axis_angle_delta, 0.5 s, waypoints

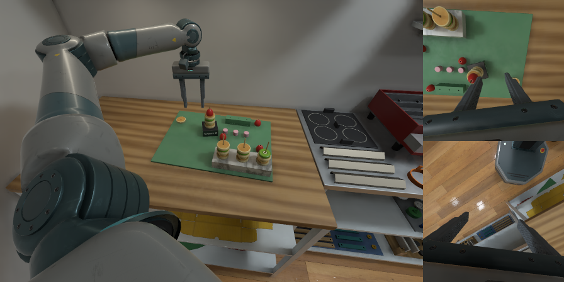R 463 -241 239, 0 0 -100, 0 100 0, 128. L 500 586 162, 0 -1 -100, -73 69 0, 59. Base. Head 47 44. Camera 110 61 579, 49 53 -70, 73 -68 0

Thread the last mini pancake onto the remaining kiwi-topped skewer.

right position: 0.0 0.0 0.0
left position: -0.2 11.6 -10.7; rotation: 0.94 -0.35 -0.03 0.4
base: 0.0 0.0 0.0
head: -0.1 0.0
